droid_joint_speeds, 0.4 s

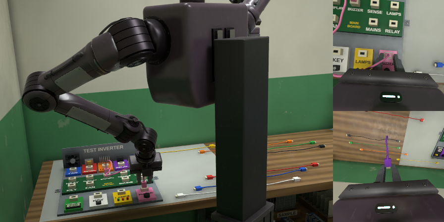R joints 24 139 -43 98 -74 43 -80, 237 -614 1296, 0 2 -100, 41 91 2, 17. L joints 66 26 -129 116 -14 -58 109, 291 2 901, 39 -28 -88, -58 -81 0, 28. Torso joints 904. Base. Camera -612 840 1442, 66 -71 -23, -74 -67 -5

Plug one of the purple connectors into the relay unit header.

[0.09, -0.17, -0.01, 0.28, 0.06, 0.18, 0.79, 1.00, -0.03, 0.26, 0.30, 0.39, -0.47, -0.18, 0.15, 0.69, -0.002, 0.000, 0.000, 0.000]
